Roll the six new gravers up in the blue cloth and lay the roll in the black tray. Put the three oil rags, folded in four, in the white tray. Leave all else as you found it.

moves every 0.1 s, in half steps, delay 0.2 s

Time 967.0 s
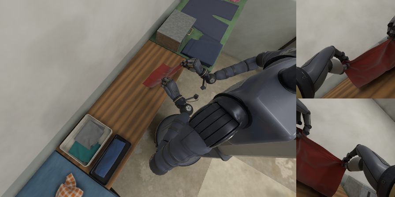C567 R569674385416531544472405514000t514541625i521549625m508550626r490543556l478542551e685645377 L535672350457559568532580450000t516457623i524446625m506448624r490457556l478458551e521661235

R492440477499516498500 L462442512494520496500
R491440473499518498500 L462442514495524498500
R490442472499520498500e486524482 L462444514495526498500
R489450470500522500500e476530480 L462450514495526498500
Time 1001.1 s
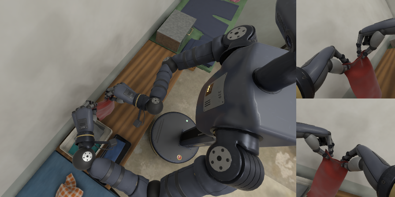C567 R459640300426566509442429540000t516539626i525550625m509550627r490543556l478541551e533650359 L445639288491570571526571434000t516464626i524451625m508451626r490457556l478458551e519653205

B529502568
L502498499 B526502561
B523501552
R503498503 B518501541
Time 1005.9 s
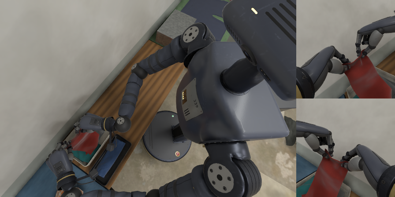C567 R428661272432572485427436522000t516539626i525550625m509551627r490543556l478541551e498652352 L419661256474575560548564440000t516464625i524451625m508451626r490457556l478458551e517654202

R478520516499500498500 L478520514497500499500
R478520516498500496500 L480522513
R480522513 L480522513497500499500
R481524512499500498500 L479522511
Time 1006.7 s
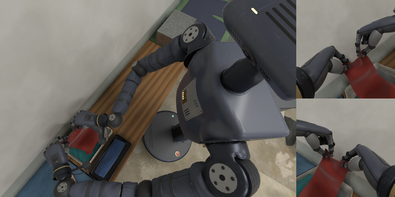C567 R418672277435575484424439524000t516539626i525550625m509551627r490543556l478541551e499652355 L409672262476578558550561438000t516464625i524451625m508451626r490457556l478458551e508651210

R487528510e497496503 L486528508497500499500
R492520508501500497500 L490520507
R495510504
L500502500
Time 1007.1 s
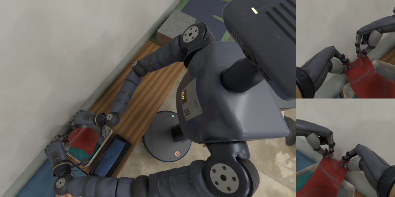C567 R415678279437576484423441524000t516539626i525550625m509551627r490543556l478541551e498652355 L406678264477579557550559437000t516464625i524451625m508451626r490457556l478458551e504649214

R502498499
hold
hold
hold
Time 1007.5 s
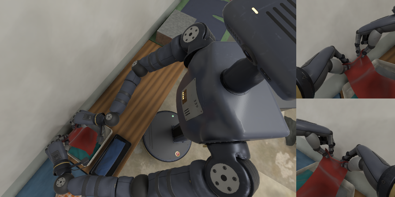C567 R415679279437576484423441524000t516539626i525550625m509551627r490543556l478541551e498652355 L406678264477579556551559437000t516464625i524451625m508451626r490457556l478458551e504649215

R509502496 L508504494497500499500
R516506491499500498500 L516508487
R520510487 L522514484497500499500
R522514486499500498500 L522516484
R520516487498500496500 L520518485499500498500
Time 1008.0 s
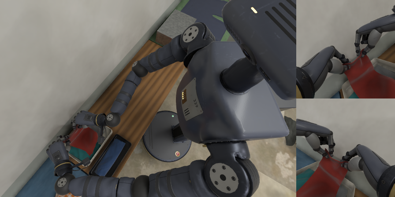C567 R417680278438577484422442524000t516539626i525550625m509551627r490543556l478541551e500653354 L408680262478580555551558437000t516464625i524451625m508451626r490457556l478458551e507651212

R518518490 L519518488499500498500
R516520491499500498500 L519520488497500499500
R516520491 L519522488497500499500
R516520491499500498500 L517520488
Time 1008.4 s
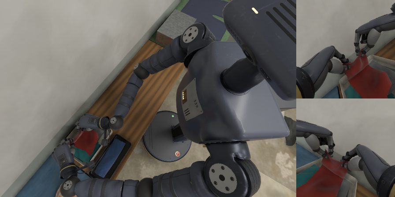C567 R422684275439578483421443525000t516539626i525550625m509551627r490543556l478541551e502655352 L413684259478581555552557436000t516464625i524451625m508451626r490457556l478458551e512654210

R514522492 L515522489499500498500i496513494
R512524493499500498500 L513522490
R513524494 L512524493497500499500
R513524494499498498500 L512526493497500499500i493512495
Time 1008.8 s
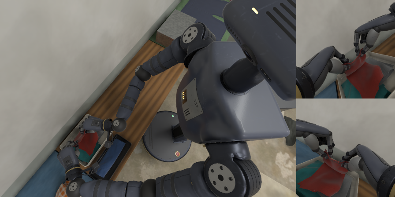C567 R425689273440578483421445525000t516539626i525550625m509551627r490543556l478541551e504657350 L417690257479582554552556435000t517463625i527451625m508451626r490457556l478458551e515655209

R511526495 L512526493
R509530496 L510530493
R508532494e502504490 L510532493
R507528497 L508528494
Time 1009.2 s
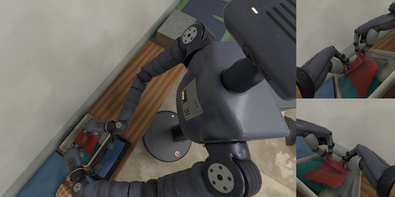C567 R427694272441579482420445525000t516539626i525550625m509551627r490543556l478541551e506658348 L419695255479582553553555435000t516463625i524450626m508451626r490457556l478458551e516657210

R504520498 L505520496
R504510500 L504510498
R503502501
hold
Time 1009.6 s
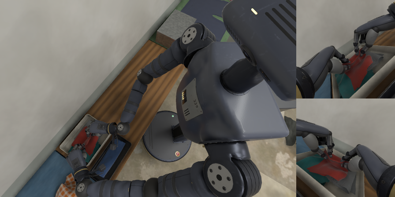C567 R429700271441579482420445525000t516539626i525550625m509551627r490543556l478541551e507659347 L421700254480582553553555435000t516463625i524450626m508451626r490457556l478458551e517658210

L499500498
hold
R506500498 L505502496
R511502495 L512504493
R514502492 L515504489
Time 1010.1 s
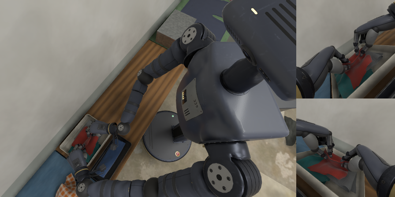C567 R429700271441579482420445525000t516539626i525550625m509551627r490543556l478541551e507659347 L421701254480582553553555435000t516463625i524450626m508451626r490457556l478458551e518658210

R512500493i496490496 L513502490
R509500496t501520492i497494497m497491494r499499502l500500501 L508502494t501479492i497509496m497507495r500501502l500500501
Rt500510496i498499499m497497496r500499504l500499503 L505502496t500489497i499501499m498501498r500502506l501502503
Rt499496499i499509501m499509499r500499506l500499505 Lt499501499i500492500m499490500r500502505l501502507
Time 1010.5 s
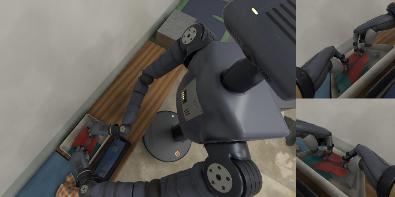C567 R432700269441579482420445525000t516539626i525550625m508551627r490542556l478541551e508660346 L424701252479582553553555435000t516463625i524450625m508451626r490457556l478458551e520659209

R503500501t500494499i499509500m499508498r500499505l500499504 Lt499503499i500489501m500489500r500502507
Rt500493499i498508499m499508498r500500502 Li499490499m500490500r500501505
Rt500496500i499503500m499503500r500500502l500500502 Li500494499m500496500r500501503l500500502
Rr500500502 Lt500501500i500499500m499500500r500500502
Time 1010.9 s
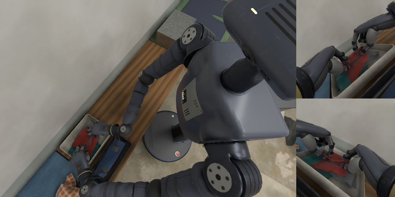C567 R432700269441579482420445525010t515535624i524559625m506559625r490541562l478540556e508660346 L424702252479583553553555435010t515465624i524441626m506440625r490460564l479461558e521659209

Rt500497500i501502500m500502500 Lt500502500i500498500m500499500
Rt500498500m500502500r500500502l501500501 L503498501
Ri500502500 Lt500502500
Rr500499501
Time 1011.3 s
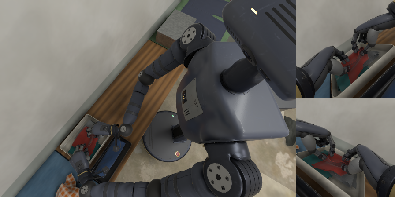C567 R432700269441579482420445525015t515532624i524562625m506562625r490541564l478540558e508660346 L424701252480582553553555435014t515467624i523438625m506438625r490460566l479461559e521659208

Rt500497500i500503500m500503500r500499501l500499501 Lt500503500i500498500m500497500
R502498499 L502498499
R505496496t500496500i500504500m500504500 L504496498t500504500i500497500m500496500
R512490493t500496500i500503500m500503500 L510490493t500504500i500496500m500496500
R517482488t500496500i500504500m500504500 L517482488e518500477
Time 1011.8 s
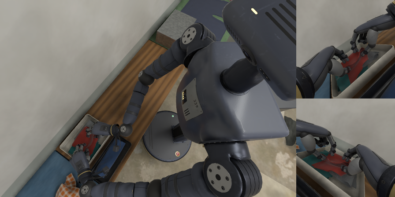C567 R432700269441579482420445525021t515529624i524565625m506565625r490540566l478539559e508660346 L425701252480583553553555435020t515471624i523436625m506435625r490460566l479461559e521659208

R518478490 L519478489t500503500i500497500m500497500e519500474
R516474491t500497500i500503500m500503500 L516476491t500503500i500497500m500497500
R510472493 L512470493
R508468494t500497500i500502500m500502500 L508468494t501503500i500497500m500498500
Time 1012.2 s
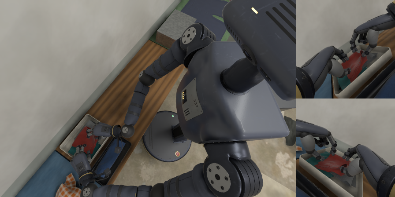C567 R436696267441579482420445524029t515525624i524569625m506569625r490540566l478539559e509660346 L428697250480583553553555435028t514474624i523432625m506431625r490460566l479461559e526660203

R508464494 L509466496
R509464496i500502500m500502500e490494502 L508464494t500502500m500498500
R509462496m500501500 L508460494
R508458494t500499500m500501500 L509458496t500502500i500499500
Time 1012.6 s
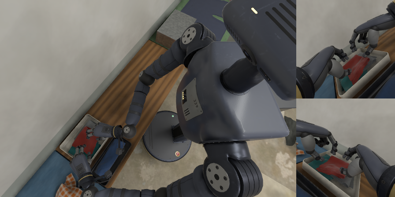C567 R438689265441579482420446525034t515522624i524571625m506571625r490540566l478539559e508660346 L430690248479583552553555435034t515477624i523429625m506429625r490460566l479461559e529659199

R507454495i500501500 L509456496m500499500
R508452494t500498500i500501500m500501500 L508454494i500498500m500499500
R508456494i500501500m500501500 L508456494t500501500
R507460495t501498500i500501500m500502500 L507460497t500502500m500498500
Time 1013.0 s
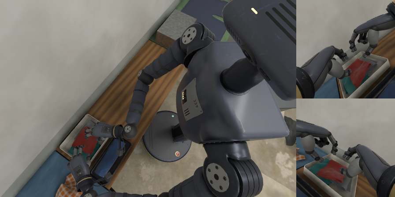C567 R440679265441579482420445525036t514521624i524573625m506573625r490540566l478539559e507659346 L432680247479583552553554435037t515479624i523428625m507427625r490460566l479461559e530658195

R504468498i500501500 L506470498i500499500m500499500
R504478498 L504478498t500501500
R502490499 L502488499
hold
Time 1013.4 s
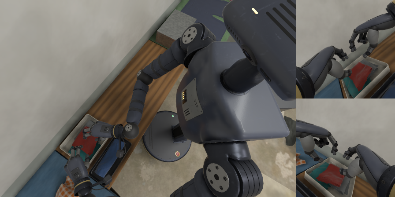C567 R441671264441579482420445525040t515520624i524574625m506574625r490540566l478539559e505658345 L434672246480583553553555435040t515481624i523426625m507426625r490460566l479461559e531656192

hold
R503498503t500497500i500503500m500502500 L499498498t500503500i500497500m500497500
R507496506t500496500i500504500m500504500e494496507 L503496497500498500500t500504500i500496500m500496500
R508496508502500499500t500495500i500505500m500505500e495496509 L504494494t500505500i500495500m500495500
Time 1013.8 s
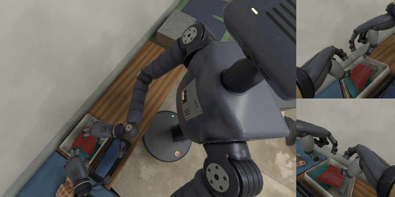C567 R441670264441579482420445525041t515519624i524575625m506575625r490540566l478539559e505658345 L434671246480583553553555435041t515481624i523425625m507425625r490460566l479461559e531656192

R508494508502498499500 L506492493499496503500
R510492509t500495500i500504500m500504500 L505490491499494503500t500504500i500496500m500496500
R512490512503498501500i500503500 L505492491
R512490512503498501500t500495500i500505500m500505500 L507490491501496502500t500505500i500495500m500495500
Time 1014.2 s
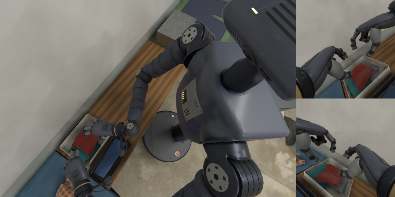C567 R443669265441579482419446523051t515514624i524580625m506580625r490540566l478539559e505658348 L435670245477583551554555436051t515486624i523420625m507420626r490460566l479461559e533656191

R512492512502498499500i500503500m500503500 L509490490501494502500t500503500i500497500m500497500
R514490513502498499500t500495500i500505500m500505500 L509490490499494503500t500506500i500495500m500495500
R515488515503498501500t500497500m500503500 L508488488499494503500t500503500i500497500
R515490515503498501500t500495500i500506500m500505500 L506488489499494503500t500506500i500495500m500494500
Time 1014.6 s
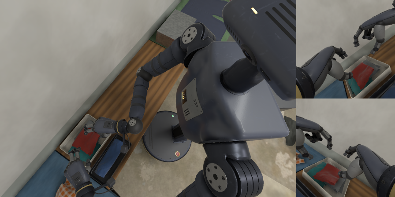C567 R446666269442579483419445521063t515508624i524586625m506586625r490540566l478539559e505658351 L436667242473582550556556439063t515492624i523414625m507414626r490460566l479461559e536656189

R515490515503496501500t500497500i500503500m500503500 L506488489499494503500m500496500
R515490515t500494500i500505500m500506500 L508488488501492502500t500506500i500494500m500495500
R515490515503498501500t500497500i500503500m500503500 L508488488501492502500i500496500
R514488513503498501500t500494500i500506500m500506500 L508488488498494501500t500505500i500495500m500495500
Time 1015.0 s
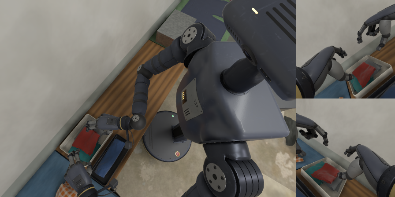C567 R449665272441579483419444518071t515504624i524590625m506590626r490540566l478539559e506658355 L437665239470582549558556441072t515497625i524410625m507409626r490460566l479461559e540655186

R513488514502498499500t500496500i500503500m500503500 L509490490498494501500t501504500i500496500m500496500
R512490512502498499500t500494500i500505500m500506500 L507488491499494503500t501505500i500495500m500495500
R512492512503498501500m500503500 L507490491499496503500t500504500i500496500m500496500
R512492512503498501500t500495500i500505500m500505500 L507490491501496502500t500505500i500496500m500495500
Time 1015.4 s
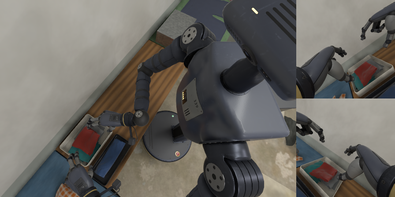C567 R452662275442579483419444516083t515498624i524596626m506596626r490540566l478539559e507658358 L439662237466582546560557444084t515503625i524403625m507404626r490460566l479461559e543655184

R511492511m500504500 L505492491501496502500t500504500i500496500m499496500
R508494508500498500500t500495500i499503500m500505500 L504494494498496501500t500504499i500497500m499495500
R507494506i500503500m500504500 L504494494498496501500t500503499i500496499m500495500
R505496507503498501500t500496499i500505499m500505500 L502496495t500504499i500497499m500495500
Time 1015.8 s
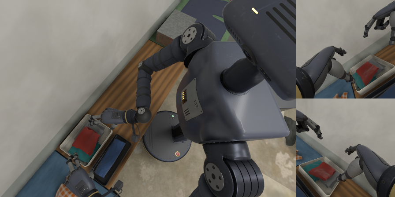C567 R455660277441579483419443514095t515492624i524601625m506601626r490540566l478539559e507658360 L440660235464582545561557445096t515509624i524398625m506398626r490460566l479461559e545654183

R504498505 L503496497i500497499
R503498501500500500500 L502498499500498500500
hold
hold
